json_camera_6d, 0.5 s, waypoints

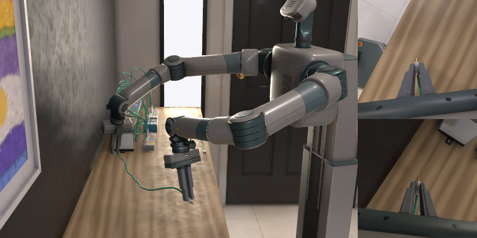R -296 148 2072, -15 82 55, 91 -11 41, 12. L 34 279 1609, 15 99 7, -80 16 -58, 12. Base. Camera 827, 1 -96 -29
{"right": {"position": [-0.296, 0.148, 2.072], "rotation": [-0.396, -0.564, 0.725, 0.906, -0.112, 0.408], "gripper": 0.012}, "left": {"position": [0.034, 0.279, 1.609], "rotation": [0.587, -0.031, -0.809, -0.795, 0.164, -0.583], "gripper": 0.012}, "base": [0.000, 0.000, 0.000]}

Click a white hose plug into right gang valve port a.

{"right": {"position": [-0.169, 0.132, 2.065], "rotation": [-0.412, -0.478, 0.776, 0.905, -0.116, 0.410], "gripper": 0.000}, "left": {"position": [0.088, 0.248, 1.604], "rotation": [0.604, 0.139, -0.785, -0.795, 0.170, -0.582], "gripper": 0.000}, "base": [0.000, 0.000, 0.000]}
